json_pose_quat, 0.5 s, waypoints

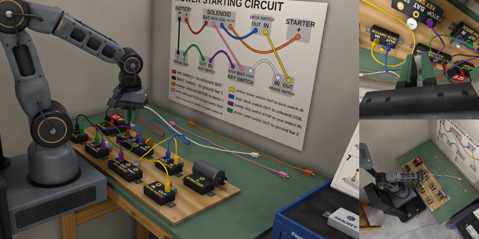R 302 -52 1037, 9 7 -99, -60 80 0, 12. Base. Camera -314 -972 1448, 62 70 -35, 76 -65 4
{"arm": {"position": [0.302, -0.052, 1.037], "rotation": [0.056, -0.317, 0.947, 0.019], "gripper": 0.012}, "base": [0.000, 0.000, 0.000]}

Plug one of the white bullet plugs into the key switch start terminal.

{"arm": {"position": [0.277, -0.116, 1.021], "rotation": [0.152, -0.527, 0.831, 0.093], "gripper": 0.000}}
